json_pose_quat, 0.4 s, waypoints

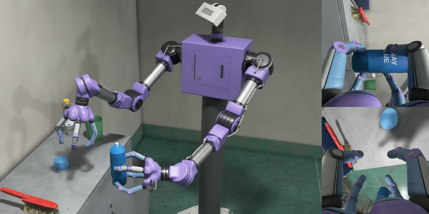R 778 -411 191, 34 -7 -94, -50 83 -24, 95, tips 0 -57 179, 57 0 179, 0 57 179, -57 0 178. L 811 -155 125, 34 -94 0, 64 23 73, 85, tips 0 54 178, 51 4 177, -5 -51 177, -50 -6 177. Camera 1932 601 1089, -81 -40 -44, -44 90 -2
{"right": {"position": [0.778, -0.411, 0.191], "rotation": [0.155, -0.279, 0.944, -0.084], "gripper": 0.095, "thumb": [0.000, -0.057, 0.179], "index": [0.057, 0.000, 0.179], "middle": [0.000, 0.057, 0.179], "ring": [-0.057, 0.000, 0.178]}, "left": {"position": [0.811, -0.155, 0.125], "rotation": [0.693, 0.602, 0.369, -0.143], "gripper": 0.085, "thumb": [0.000, 0.054, 0.178], "index": [0.051, 0.004, 0.177], "middle": [-0.005, -0.051, 0.177], "ring": [-0.050, -0.006, 0.177]}}

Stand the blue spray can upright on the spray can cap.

{"right": {"position": [0.795, -0.330, 0.247], "rotation": [0.158, -0.333, 0.927, -0.075], "thumb": [0.000, -0.058, 0.179], "index": [0.058, 0.000, 0.179]}, "left": {"position": [0.811, -0.155, 0.126], "gripper": 0.070, "thumb": [-0.002, 0.031, 0.170], "index": [0.020, -0.018, 0.164], "middle": [0.019, -0.021, 0.164], "ring": [-0.021, 0.019, 0.164]}}
